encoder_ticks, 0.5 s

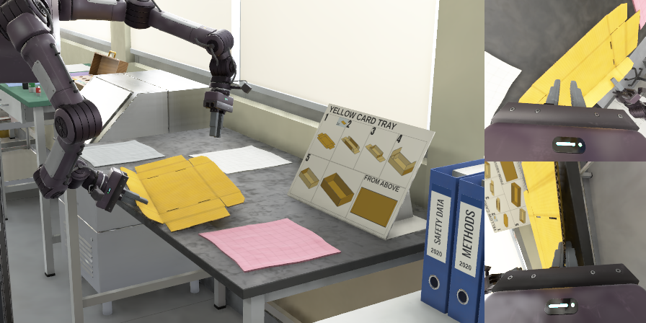R joints 34 32 -131 93 84 -44 -41, 354 -119 822, 87 11 -48, -48 -6 -88, 2. L joints 86 17 -108 51 -68 28 93, 584 101 962, -15 -31 -94, -54 -77 34, 20. Torso joints 845. Base. Camera 342 -2146 1523, 14 95 -28, 99 -14 0
2429,2408,555,3111,3008,1548,1578,2,3022,2242,823,2632,1274,2366,3104,20,845,0,0,2048

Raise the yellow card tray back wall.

2430,2409,554,3111,3006,1550,1583,0,2981,2189,839,2560,1284,2262,3270,12,845,0,0,2048
